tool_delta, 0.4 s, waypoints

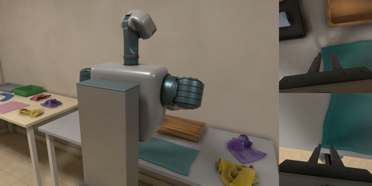R -105 687 1140, 7 100 -4, 90 -9 -44, 38. L 9 687 1348, 8 100 -4, 87 -9 -48, 35. Base. Camera 1532, 0 28 96, 100 -1 0

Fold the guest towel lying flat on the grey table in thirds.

R501497530500500502500 L500497530500500502500 B500500500
